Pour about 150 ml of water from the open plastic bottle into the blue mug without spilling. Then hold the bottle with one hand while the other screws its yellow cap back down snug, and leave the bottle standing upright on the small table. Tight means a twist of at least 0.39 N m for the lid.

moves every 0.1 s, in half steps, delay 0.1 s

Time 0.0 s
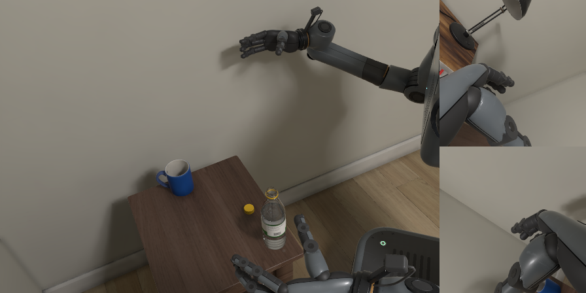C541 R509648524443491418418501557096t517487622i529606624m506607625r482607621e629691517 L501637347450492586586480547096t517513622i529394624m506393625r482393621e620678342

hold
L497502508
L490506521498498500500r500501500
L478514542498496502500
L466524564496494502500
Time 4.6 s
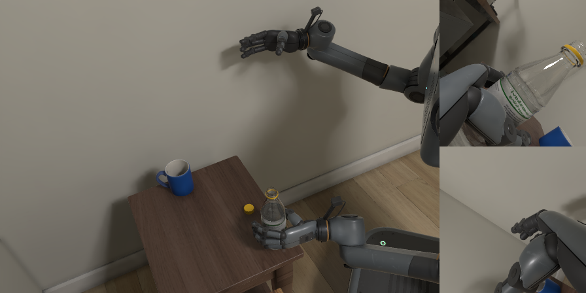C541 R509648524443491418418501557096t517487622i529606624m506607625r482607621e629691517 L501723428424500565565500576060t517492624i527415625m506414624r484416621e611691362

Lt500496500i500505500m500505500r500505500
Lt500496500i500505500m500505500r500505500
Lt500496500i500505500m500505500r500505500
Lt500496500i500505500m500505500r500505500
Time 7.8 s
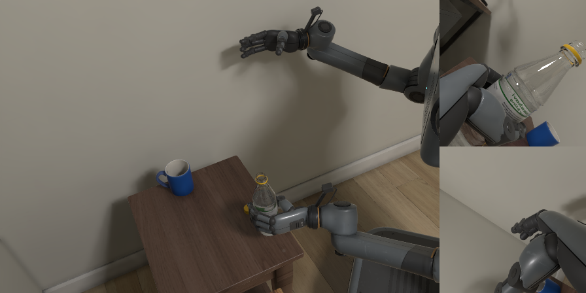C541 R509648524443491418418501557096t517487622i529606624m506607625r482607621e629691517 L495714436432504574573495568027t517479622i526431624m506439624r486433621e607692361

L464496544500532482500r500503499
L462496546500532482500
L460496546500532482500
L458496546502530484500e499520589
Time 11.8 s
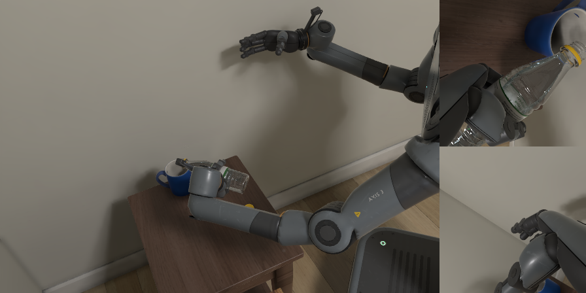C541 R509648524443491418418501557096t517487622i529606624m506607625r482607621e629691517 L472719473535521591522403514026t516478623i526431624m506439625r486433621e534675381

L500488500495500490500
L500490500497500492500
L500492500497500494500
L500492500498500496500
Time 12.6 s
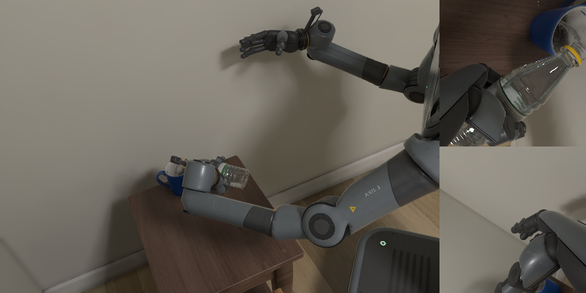C541 R509648524443491418418501557096t517487622i529606624m506607625r482607621e629691517 L472716473536521591513402517026t516478623i526431624m506439625r486433621e532673383

hold
hold
hold
hold
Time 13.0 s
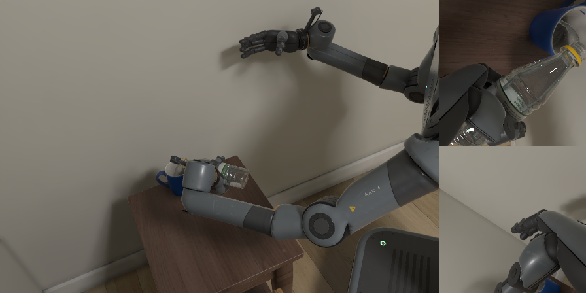C541 R509648524443491418418501557096t517487622i529606624m506607625r482607621e629691517 L472716473536521591513402517026t516478623i526431624m506439625r486433621e532673383

hold
hold
hold
hold
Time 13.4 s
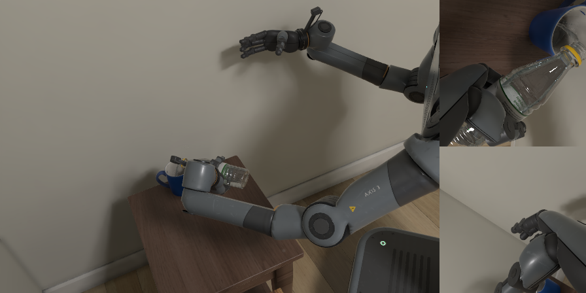C541 R509648524443491418418501557096t517487622i529606624m506607625r482607621e629691517 L472716473536521591513402517026t516478623i526431624m506439625r486433621e532673383

hold
L500496500
hold
L500498500498500498500
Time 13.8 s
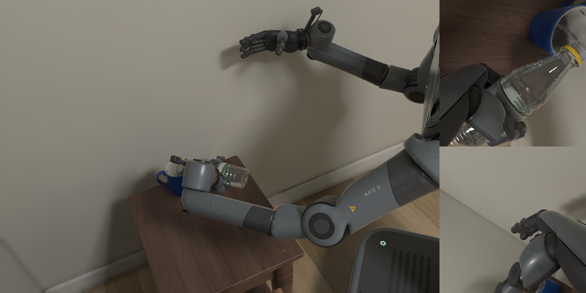C541 R509648524443491418418501557096t517487622i529606624m506607625r482607621e629691517 L472716473536521591513402517026t516478623i526431624m506439625r486433621e532672383

hold
L500498500500500500500
hold
hold
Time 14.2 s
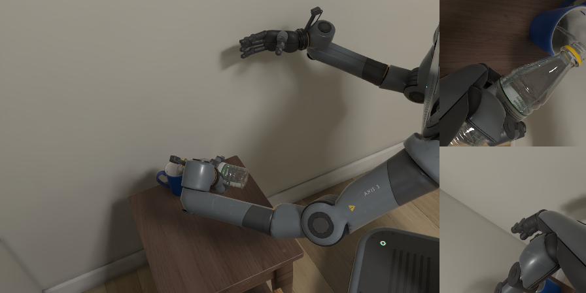C541 R509648524443491418418501557096t517487622i529606624m506607625r482607621e629691517 L472716473537521591513402517026t516478623i526431624m506439625r486433621e532672383

hold
hold
hold
hold
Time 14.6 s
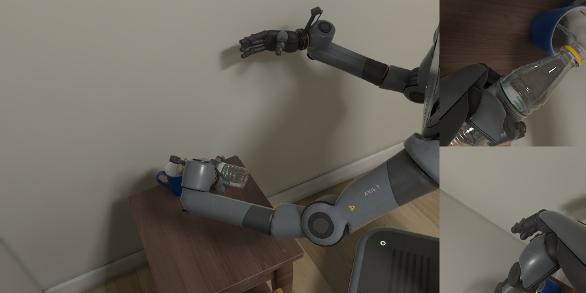C541 R509648524443491418418501557096t517487622i529606624m506607625r482607621e629691517 L472716473537521591513402517026t516478623i526431624m506439625r486433621e532672383

hold
L502498500
L502496500498500498500e503504506
Le501502508
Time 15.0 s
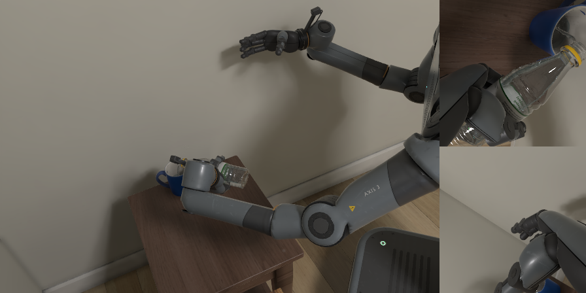C541 R509648524443491418418501557096t517487622i529606624m506607625r482607621e629691517 L472716473537521591512402518026t516478623i526431624m506439625r486433621e532673384

L502496500498500498500
L500496500500500498500
L500498500
hold
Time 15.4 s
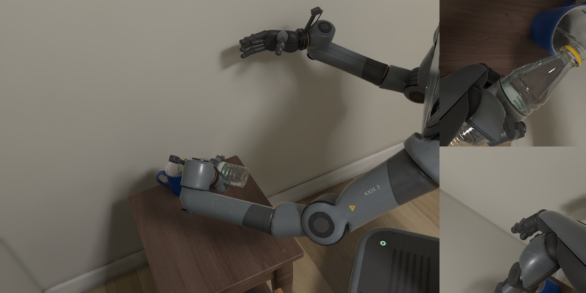C541 R509648524443491418418501557096t517487622i529606624m506607625r482607621e629691517 L473715473537521591511402518026t516478623i526431624m506439625r486433621e532672384

hold
hold
hold
hold
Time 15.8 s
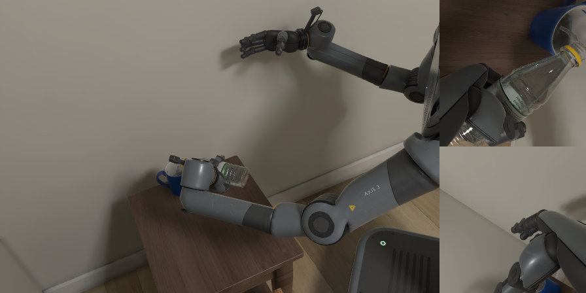C541 R509648524443491418418501557096t517487622i529606624m506607625r482607621e629691517 L473715473537521591511402518026t516478623i526431624m506439625r486433621e532672384

hold
hold
hold
L500502500501500506500
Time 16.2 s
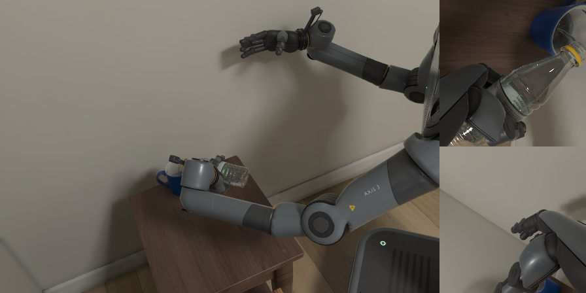C541 R509648524443491418418501557096t517487622i529606624m506607625r482607621e629691517 L473715473537521591511402518026t516478623i526431624m506439625r486433621e532672384

L500508500503500512500
L498514500508500517500
L496520500511500525500
L496522500511500531500
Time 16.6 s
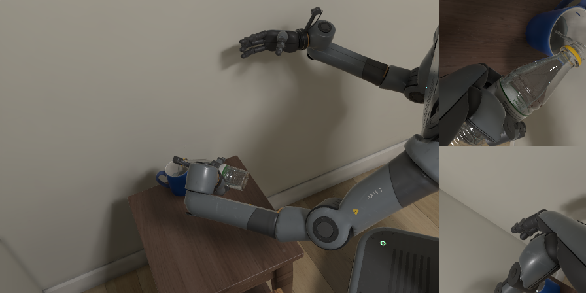C541 R509648524443491418418501557096t517487622i529606624m506607625r482607621e629691517 L472719473534521592524404513026t516478623i526431624m506439625r486433621e535676382

L496520500513500533500
L496512502513500535500
L494500503513500535500
L492484503513500535500
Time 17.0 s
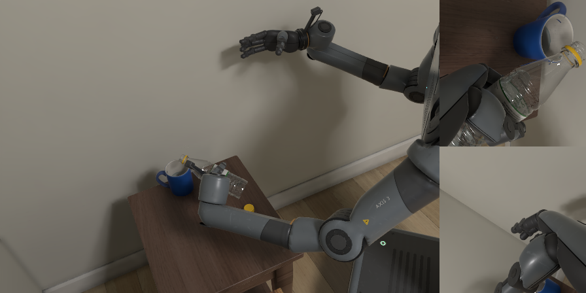C541 R509648524443491418418501557096t517487622i529606624m506607625r482607621e629691517 L471721474529519594549413503026t516478623i526431624m506439625r486433621e542681379

L492472503515500533500
L492464503515498533500
L492462503513498533500
L494460505513498533500e528518501
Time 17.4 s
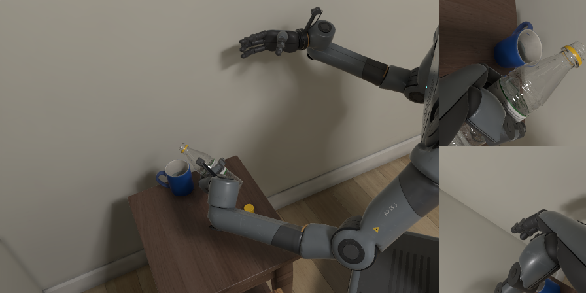C541 R509648524443491418418501557096t517487622i529606624m506607625r482607621e629691517 L468714475524516596570428494026t516478623i526431624m506439625r486433621e547685376

L497462508513498533500
L499464510511494535500
L503464512509490533500
L507464511509486531500
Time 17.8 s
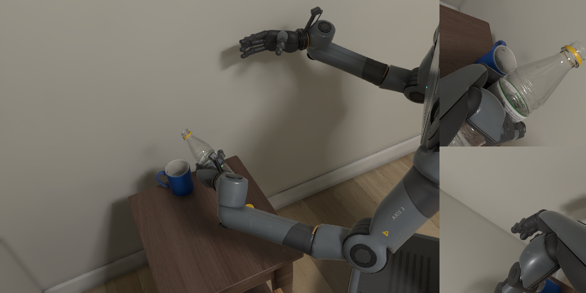C541 R509648524443491418418501557096t517487622i529606624m506607625r482607621e629691517 L468706477516513598586450492026t516478623i526431624m506439625r486433621e554689377

L512468515507482531500
L516472519505478530500
L520474520505478528500
L520476520505478528500
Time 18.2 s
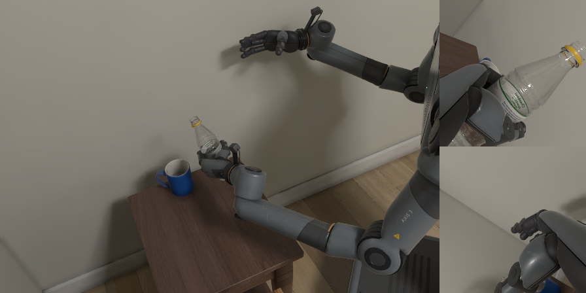C541 R509648524443491418418501557096t517487622i529606624m506607625r482607621e629691517 L470700481498510599596471505026t516478623i526431624m506439625r486433621e562693379

L520476520505476526500e540516522
L520480520504476524500e545514530
L520488520504478522500e544512536
L518498518504480520500e531506529
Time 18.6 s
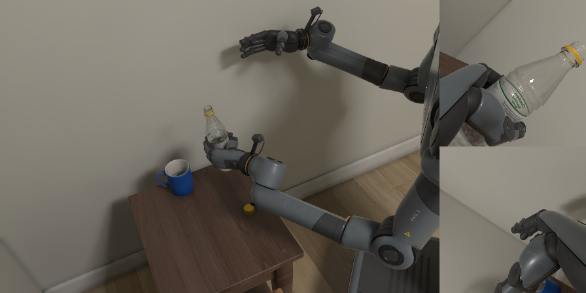C541 R509648524443491418418501557096t517487622i529606624m506607625r482607621e629691517 L473695485479505598597490522026t516478623i526431624m506439625r486433621e572696385

L514510517502484518500e516504519
L511530513501488514500e492498501
L509552507501492508500e475496488
L502562502500496504500
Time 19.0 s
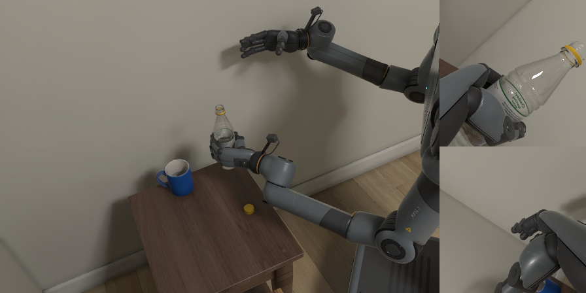C541 R509648524443491418418501557096t517487622i529606624m506607625r482607621e629691517 L476702488469501595595500531026t516478623i526431624m506439625r486433621e571696385

L500562502
L500562502
L502562502
L502550502
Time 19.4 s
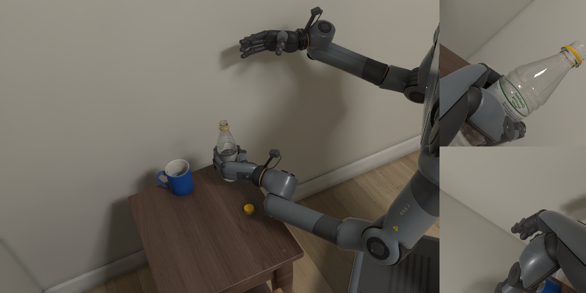C541 R509648524443491418418501557096t517487622i529606624m506607625r482607621e629691517 L476716488469500595595500531026t516478623i526431624m506439625r486433621e564694384

L500534500
L500518500
hold
hold
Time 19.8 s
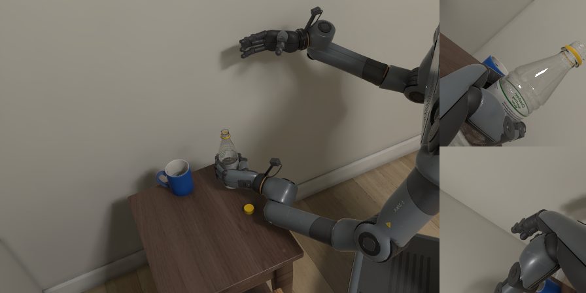C541 R509648524443491418418501557096t517487622i529606624m506607625r482607621e629691517 L476721489469500595595500531026t516478623i526431624m506439625r486433621e562693385

hold
L500500500
L500504500
L500506500
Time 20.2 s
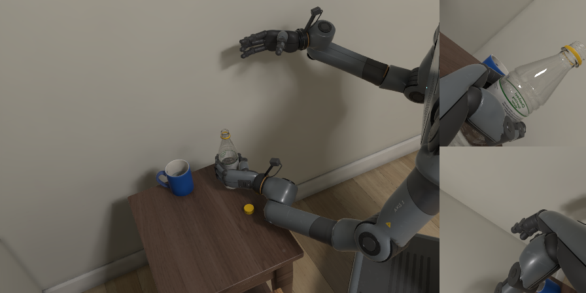C541 R509648524443491418418501557096t517487622i529606624m506607625r482607621e629691517 L476721489469500595595500531026t516478623i526431624m506439625r486433621e562693386

L500508500
L500508500
L500508500
L502510500500498500500t501487498i499507499m500506498
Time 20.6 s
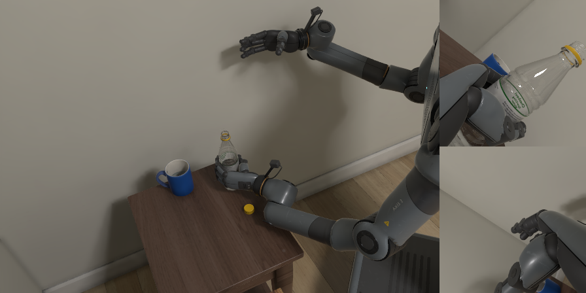C541 R509648524443491418418501557096t517487622i529606624m506607625r482607621e629691517 L476723489469500595595500531026t517478623i526431624m506440625r486434621e561692386

L500498500500500500500t500496499i500502499m500502499r500501500
L500498500t499500500i500499500m500499500r500499500
Lt500501500m500498500r500498500
Lt500501500i500498500m500498500r500497500
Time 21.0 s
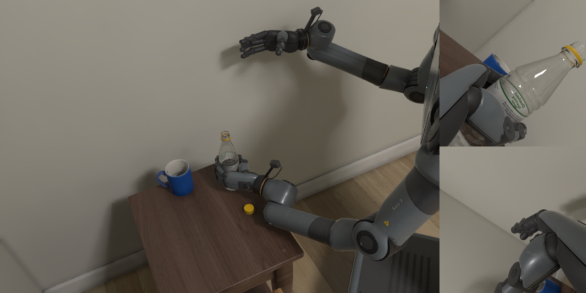C541 R509648524443491418418501557096t517487622i529606624m506607625r482607621e629691517 L476723489469500595595500531031t516481623i526429624m506438625r486433621e561693386

Lt500501500i500498500m500498500r500497500
Lt501504500i500495500m500493499r499493500
Lt501511501i501488501m500481499r499487500
Lt501519500i502481500m500477499r498483500
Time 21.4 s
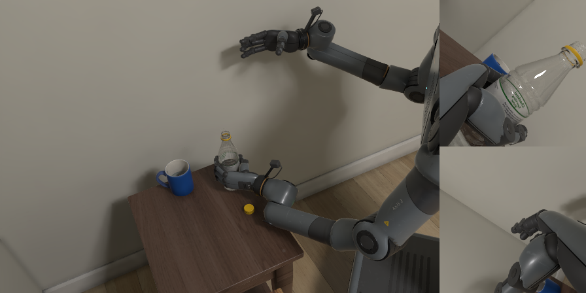C541 R509648524443491418418501557096t517487622i529606624m506607625r482607621e629691517 L476723489469500595595500531043t516486623i526423624m506430625r485425621e561693386

Lt501519500i502475499m500480500r499483500
Lt500517500i503474497m500481500r499484500
Lt500508500i501491499r499488500
Lt500502501i500503501
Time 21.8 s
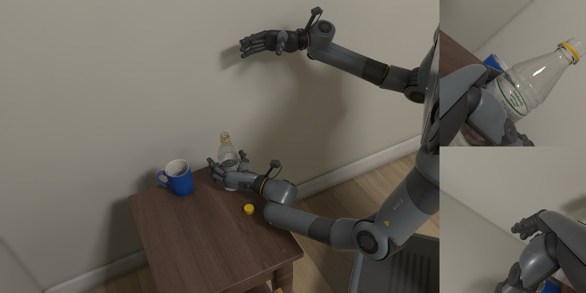C541 R509648524443491418418501557096t517487622i529606624m506607625r482607621e629691517 L476723489469500595595500531092t517507623i529394623m506404625r483405621e561693386

L500500498t500497501i499508502
R497504494 L503496490498502500500t500497500
R493512487502502498500r500499500 L508490475494502501500t500499500i500502500m500501500
R488522475504506498500m500499500 L513482452488504501500t500498500
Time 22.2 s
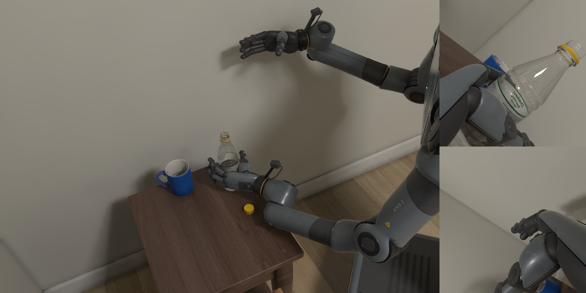C541 R509649523443492418418502557096t517487622i529606624m506607625r482607621e630692516 L477722486470502595595501530086t517504624i528402625m506402625r483402621e562693383

R483530466504508498500t500501500i500499500 L520476434482508502500t500500499r500501500
R477540452506508495500t500504501i500498501 L522474434472514505500t500499500i500501500r500503500
R472548444507510493500t500501500i500499500m500499500r500499500 L520474440462518506500t500493501i500505501m500502500r500505500
R470554443507512493500t500502501i500498501m500497500r500497500 L517478450457520508500t500496500i500504500m500504500r500503500
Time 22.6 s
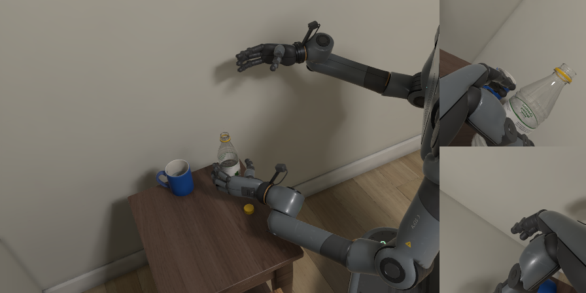C541 R503658513437497422422502563096t517490623i529604624m506606625r482606621e631694512 L482717472478522595597509520083t517502624i528404625m506403625r483405621e570693365

R470554443505512493500r500498500e501512466 L514482458453522509500t500497500i500502500m500501500r500504500
R470552443505510493500t500501500e496512462 L512484461450524507500t500502500i500499500m500501500r500501500
R470552443507510493500t500501500m500499500r500499500e495506472 L514484460448524507500t500497500i500504500m500505500r500505500
R470556445507512493500i500499500m500499500e496504482 L513486465450522507500i500504500m500505500r500505500
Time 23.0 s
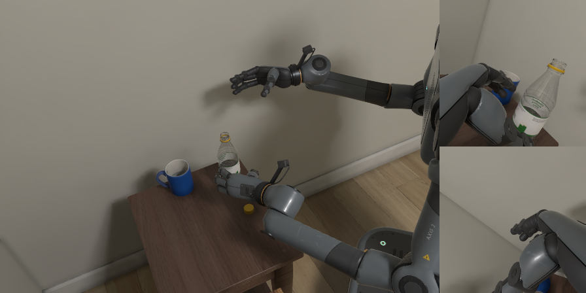C541 R496670500431504428428502569096t517491623i529603625m506603625r482603621e630696504 L485714462492555583598518498077t517500624i528406625m506406625r483408621e572690356

R473558448508512495500t500501500i500498500m500498500r500498500e497502490 L513492469450522507500m500505500e466472463
R478560458506510495500i500499500r500499500e498500502 L510496475452522507500t500498500i500504500m500505500r500504500e454468466
R483562470505508493500t500501501r500499500e498500500 L508502481452522507500t500497500m500505500r500504500e454470478
R490564481506508495500e499502494 L509508487452522507500i500504500m500504500
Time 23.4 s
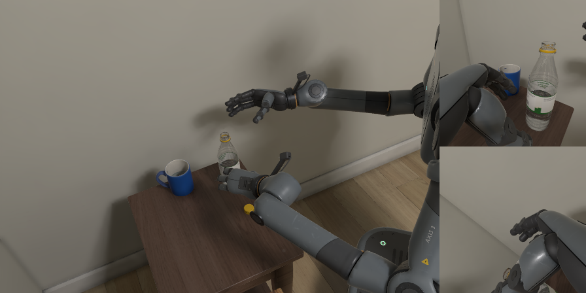C541 R491684491426510434434501575093t517492623i529601625m506602625r482602621e630696503 L488715455500581558595518475066t517495624i527412625m506413625r484414621e564684350

R493566489506508495500i500499500m500499500r500499500 L507512493454520506500i500504500m500504500r500503500
R495568494504506496500 L506518497454520506500t500497500i500504500
R496568496504506496500t500501500i500499500m500499500r500499500 L504522500454520506500i500504500m500503500r500502500
R496564498504506496500 L504524502456520506500t500497500e431460513
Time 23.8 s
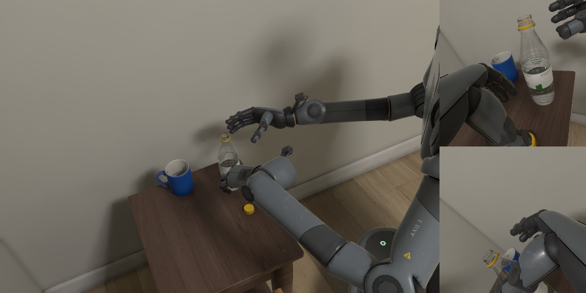C541 R490699489423515438438500578091t517492623i528600625m506601624r483601621e630696504 L489719453502596526589511455059t517492624i527417625m506417625r484417621e553679351

R498558496504506498500 L504522502458518506500t500497500e423448512
R498544498504504498500 L502518502468514505500e441458514
R500530498502502498500 L502512502478510502500t500498500i500502500m500501500e463474514
R500514498 L502506500488504501500t500501500i500501500e483486508
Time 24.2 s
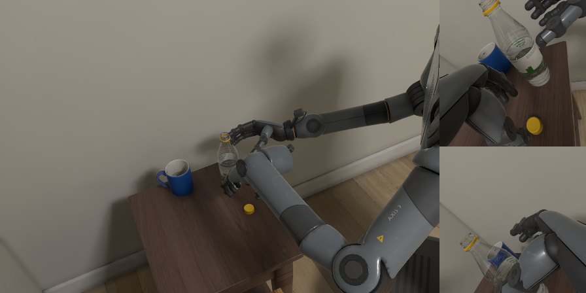C541 R489709489421517441440500580091t517493623i528600625m506601625r483601621e628695506 L490723453500600501583501444055t517490624i527418625m506418625r484417621e540670354

L502500500496502500500t500498500i500502500
Lt500499500i500499500
Lm500499500
hold
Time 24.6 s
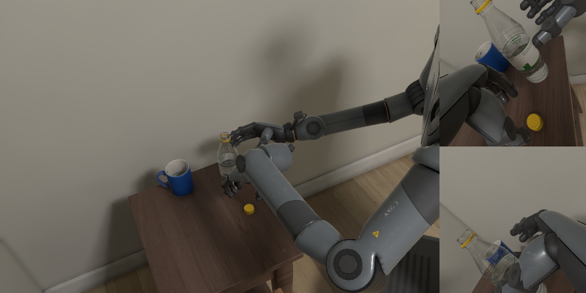C541 R489710489421517441440500580091t517493623i528600625m506601625r483601621e628695507 L490724453500600499582500443054t517489624i527418625m506418625r484417621e539670354

Le486484497
Le469460493
Le463448494
R500500500 Le464446498
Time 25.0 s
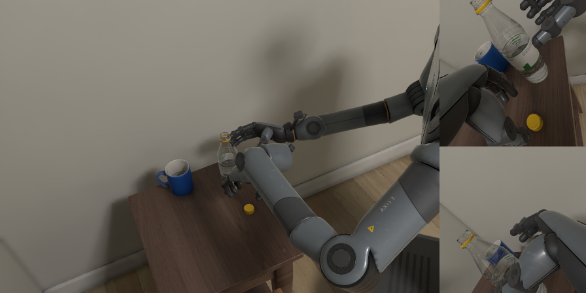C541 R489710489421517441440500580091t517493623i528600625m506601625r483601621e628695506 L490724453499600500582500443054t517489624i527418625m506418625r484417621e534663353

Le464446502
Le472456503
hold
hold
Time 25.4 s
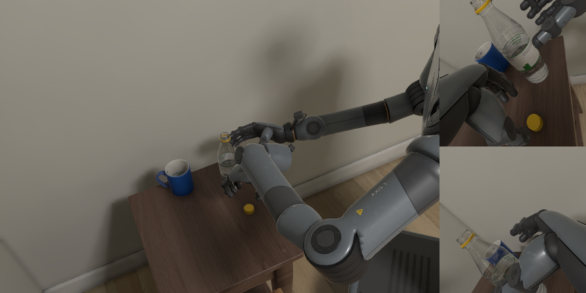C541 R489710489421517441440500580091t517493623i528600625m506601625r483601621e628695506 L490724453500600500582500443054t517489624i527418625m506418625r484417621e528654353

L500500500
hold
hold
R489506495t499503500i500499500r500498500 L500510500i500501500m500501500r500501500
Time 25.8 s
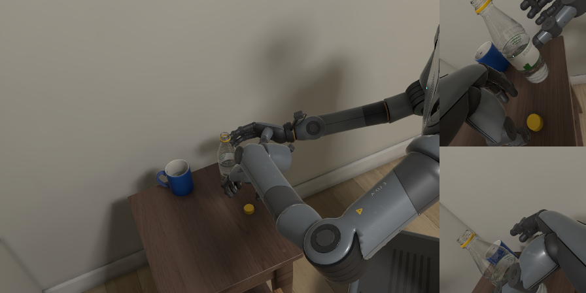C541 R489710489421517441440500580091t517493623i528600625m506601625r483601621e628695506 L490724453500600500582500443054t517489624i527418625m506418625r484417621e528654353

R477514488t500509502i500496501m500497500r501494500 L502522502t500493499i500504499m500503499r500503500
R462520480500502498500t500505500i500495500m500495500r500496500 L504540502t499500500i500501500m500501500
R453522472t500504500m500495500r500495500 L504554502502498500500t500491499i500505500m500504500r500504500
R455518468i500497499m500495500r500495500 L504556502t500499500i500502500m500502500r500502500
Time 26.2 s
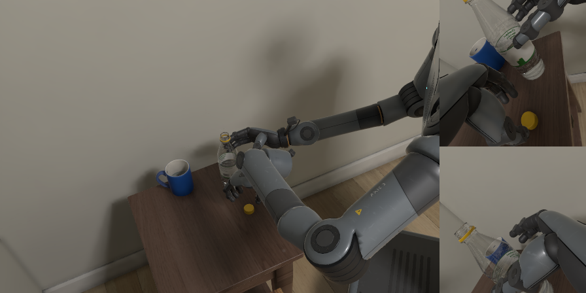C541 R481713485421517442441500581079t517500624i528595625m506596624r483596621e620695504 L491732453500600500582500443049t517486624i527420625m506420625r484420621e529658355

R459512468t500503500i500496500m500495500 L502550502t500494500i500504500r500505500
R465508475t500503500i500495500m500495500r500495500 L500536500500500500500t501485498i499509499m500505499r501506500
R474506480t500504500i499495500m500495500r500495500 L500526500t500497500i500505500m500505500r500504500
R485504489i500495500m500495500r500495500 L502514500t500497500i500505500r500505500
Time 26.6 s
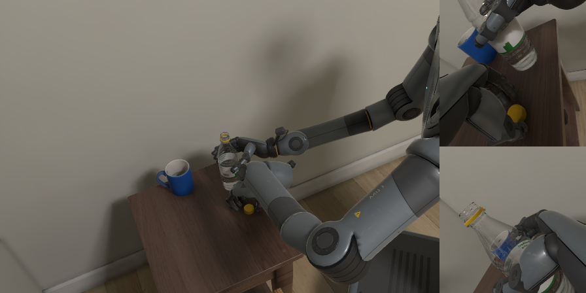C541 R474716479421517442441500581071t517503624i527590625m506591624r484589621e611694501 L491740454500600500583500444031t518474623i526429624m506425624r485426621e530661357

Rt500503500i500495500m500495500r500495500 Lt499500501i500503501m500504501r500505500
Rt500503500i500495500m500495500r500495500 Li500504500m500504500r500505500
Rt500503500i500495500m500495500r500495500 Lt500498500i500505500m500505500r500505500
Rt500503500i500495500m500495500r500495500 Lt500497500i499506500m500505500r500505500
